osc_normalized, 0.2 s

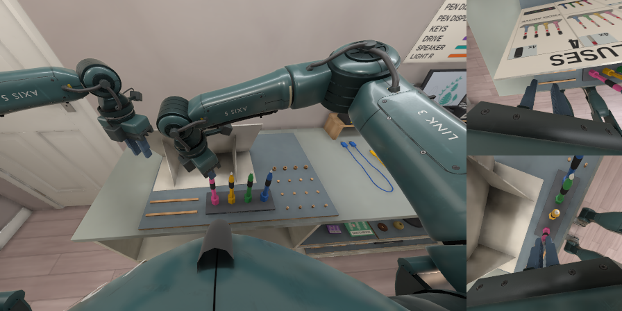R 395 39 196, 13 -19 -97, -83 -56 0, 7. L 462 239 233, 1 1 -100, -36 -93 -1, 28. Base. Head -4 46. Camera 110 -6 557, 70 -5 -71, -8 -100 0

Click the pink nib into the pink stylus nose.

[0.005, -0.006, -0.026, 0.000, 0.000, 0.000, 1.00, 0.000, 0.000, 0.000, 0.000, 0.000, 0.000, 0.48, 0.000, 0.000, 0.000, 0.000, 0.000]
